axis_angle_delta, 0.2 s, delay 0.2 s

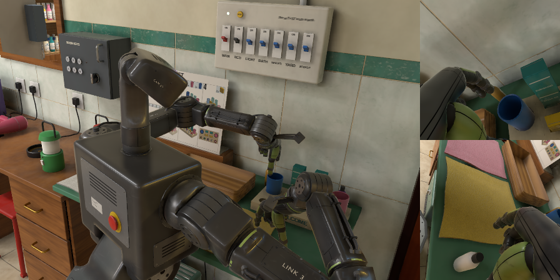R 286 -209 969, 0 0 -100, 26 96 0, 72, tips 15 -12 123, 15 105 123, 7 43 74, -10 40 66, -21 39 59. L 546 -14 1018, 17 5 -98, -87 -46 -18, 70, tips 15 -6 125, 24 -90 126, 7 -92 125, -10 -40 66, -21 -39 59. Base. Camera -384 -651 1559, 65 66 -39, 72 -69 4

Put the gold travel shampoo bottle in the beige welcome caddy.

right position: 0.0 0.0 0.0; rotation: -0.61 -0.79 0.04 0.1; gripper: 7.2; thumb: 0.0 0.0 0.0; index: 0.0 0.0 0.0; middle: 0.0 0.0 0.0; ring: 0.0 0.0 0.0; little: 0.0 0.0 0.0
left position: 0.8 0.7 -0.3; rotation: -0.33 0.01 0.94 1.3; gripper: 3.6; thumb: 0.0 -1.6 0.0; index: 0.0 2.0 0.0; middle: 0.0 2.0 0.0; ring: 0.0 0.0 0.0; little: 0.0 0.0 0.0
base: 0.0 0.0 0.0
